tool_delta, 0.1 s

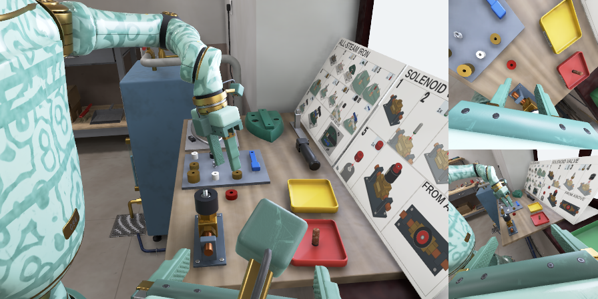R 10 229 218, 16 36 92, 98 4 -19, 110. L -11 352 650, 19 98 -9, 58 -19 -79, 48. Camera 465, -2 45 90, 100 5 0

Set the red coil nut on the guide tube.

R500500500 L514480531513498447500
